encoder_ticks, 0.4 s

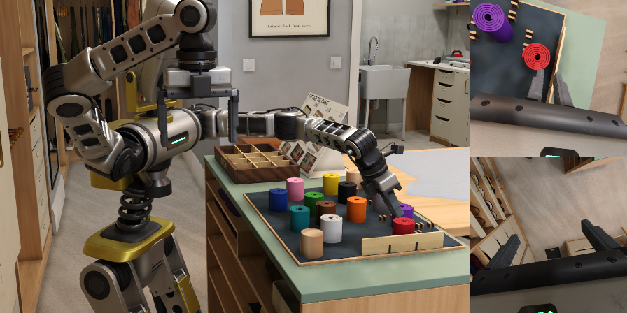R joints 163 50 -139 72 -56 115 -116, 379 -414 390, 0 0 -100, 81 59 0, 110. L joints 93 6 -92 47 -116 83 78, 664 121 115, 41 29 -87, 58 -82 0, 18. Torso joints 425. Base. Camera 816 -1290 602, -38 89 -24, 92 39 -1
3898,2620,467,2868,1408,3361,732,110,3103,2117,998,2582,729,2996,2933,18,425,0,0,2048

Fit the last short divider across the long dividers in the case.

3897,2621,467,2867,1409,3362,732,110,3096,2041,995,2453,721,2959,2887,18,425,0,0,2048
